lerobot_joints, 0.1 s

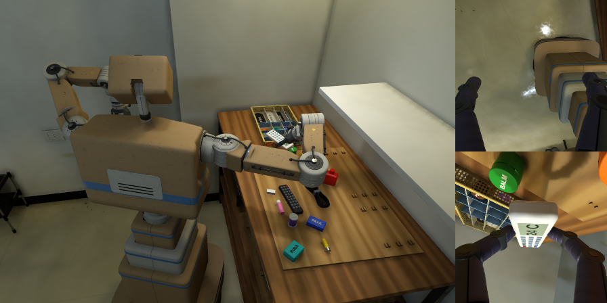R joints 102 104 -79 113 -64 18 -31, 377 -484 115, 60 33 -73, -67 70 -23, 39, tips 0 -28 145, 0 28 146. L joints 129 45 -101 132 -84 27 -93, 307 270 95, 0 0 -100, 0 -100 0, 126, tips 0 75 146, 0 -74 147. Torso joints 346. Base. Camera -751 -444 882, 78 15 -60, 20 -98 1
{"right_j1.pos": 101.7, "right_j2.pos": 103.6, "right_j3.pos": -79.1, "right_j4.pos": 113.3, "right_j5.pos": -64.2, "right_j6.pos": 17.8, "right_j7.pos": -31.2, "right_grip.pos": 31, "right_thumb_x.pos": 0.0, "right_thumb_y.pos": -27.5, "right_thumb_z.pos": 145.4, "right_index_x.pos": 0.0, "right_index_y.pos": 28.4, "right_index_z.pos": 146.0, "left_j1.pos": 128.7, "left_j2.pos": 44.7, "left_j3.pos": -100.9, "left_j4.pos": 132.3, "left_j5.pos": -83.6, "left_j6.pos": 26.7, "left_j7.pos": -93.0, "left_grip.pos": 100, "left_thumb_x.pos": 0.0, "left_thumb_y.pos": 74.6, "left_thumb_z.pos": 146.0, "left_index_x.pos": 0.0, "left_index_y.pos": -74.0, "left_index_z.pos": 146.6, "t1.pos": 346.2, "forward.pos": 0.0, "left.pos": 0.0, "turn_left.pos": 0.0}

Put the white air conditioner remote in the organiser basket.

{"right_j1.pos": 101.7, "right_j2.pos": 103.8, "right_j3.pos": -79.1, "right_j4.pos": 113.3, "right_j5.pos": -64.2, "right_j6.pos": 17.9, "right_j7.pos": -31.3, "right_grip.pos": 20, "right_thumb_x.pos": 0.0, "right_thumb_y.pos": -3.3, "right_thumb_z.pos": 136.2, "right_index_x.pos": 0.0, "right_index_y.pos": -7.2, "right_index_z.pos": 130.6, "left_j1.pos": 128.7, "left_j2.pos": 44.7, "left_j3.pos": -100.9, "left_j4.pos": 132.4, "left_j5.pos": -83.5, "left_j6.pos": 26.8, "left_j7.pos": -92.9, "left_grip.pos": 100, "left_thumb_x.pos": 0.0, "left_thumb_y.pos": 74.6, "left_thumb_z.pos": 146.0, "left_index_x.pos": 0.0, "left_index_y.pos": -74.0, "left_index_z.pos": 146.6, "t1.pos": 346.2, "forward.pos": 39.2, "left.pos": 15.7, "turn_left.pos": 0.0}
